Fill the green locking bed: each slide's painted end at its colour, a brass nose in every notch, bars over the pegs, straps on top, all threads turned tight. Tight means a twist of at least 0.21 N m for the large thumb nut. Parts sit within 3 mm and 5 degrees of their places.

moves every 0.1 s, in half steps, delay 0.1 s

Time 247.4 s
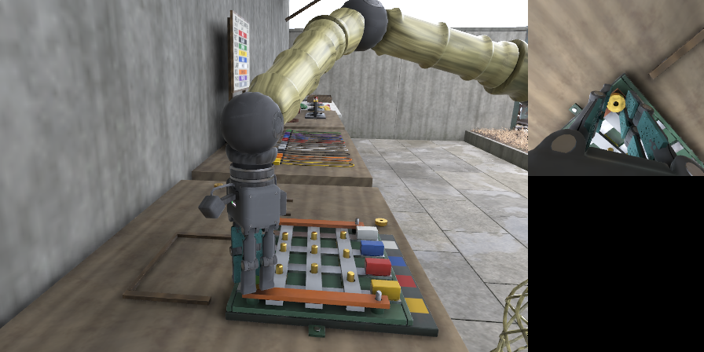C515 R496569383500600499469501595025e554468479

R500498500502608500500
R500498500500608500500
R500498500500608500500
R500498500502610500500e519466466
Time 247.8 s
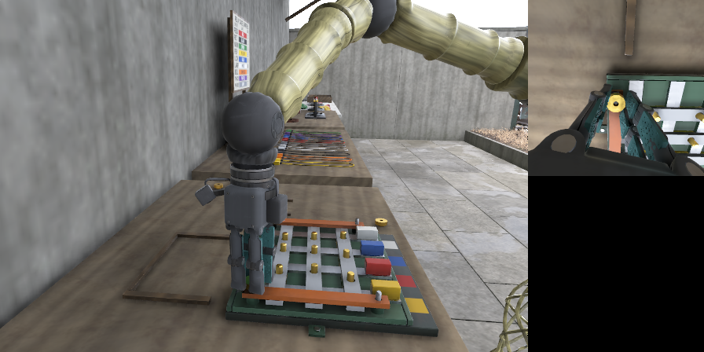C515 R496569383500600499548501588025e557461474

R500498498502612500500
R500498498500612500500
R500498498500608500500
R500498500500570500500
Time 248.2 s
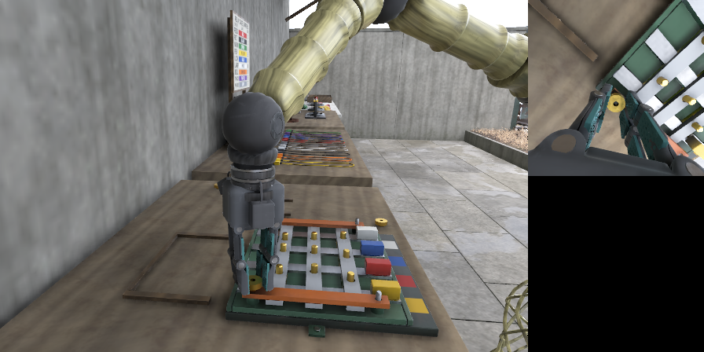C515 R496569383500600500597500523025e561454467

R500498500500526500500
hold
hold
R500498498500488500513
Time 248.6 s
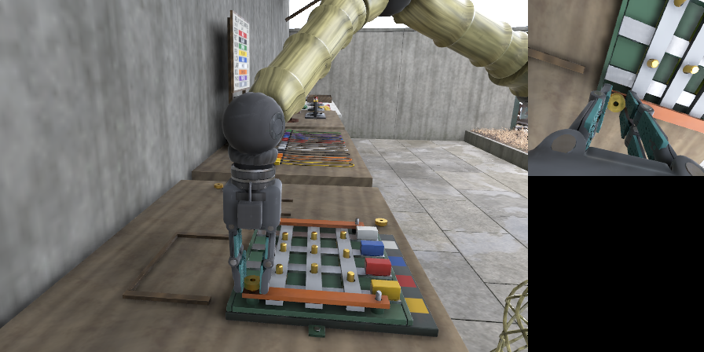C515 R496569383500600500600500491025e562452464

R500498498500472500500
R500500500500438500500e489514515
R500502502502404500500
R500500500500390500500
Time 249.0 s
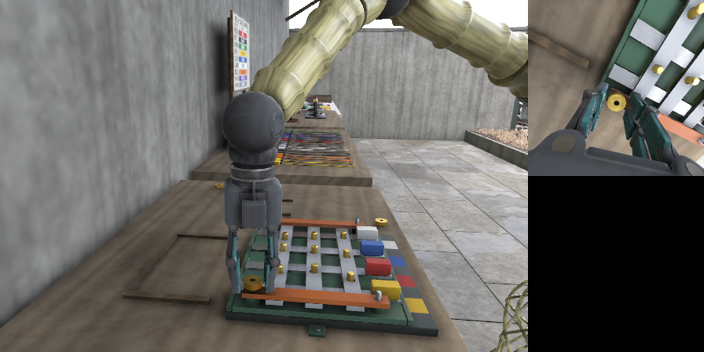C515 R496569383500600500599500516038e561454466

R500500500500388500500
R502500502500390500500
R502500500500392500500
R500500498500392500500
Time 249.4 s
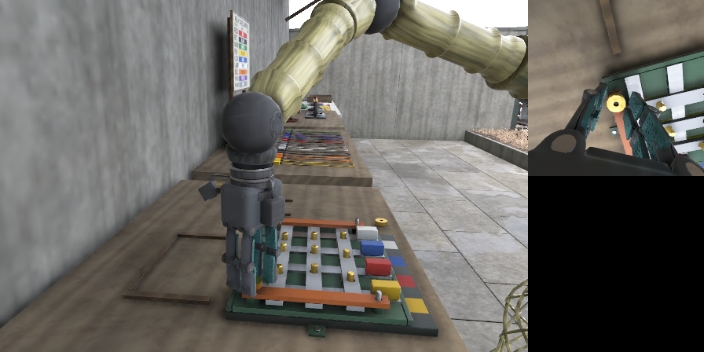C515 R496569383500600500555500584038e557461473

R500500500500392500500e490526519
R500500500498394500500
R502500500498394500500
R500500502500392502500
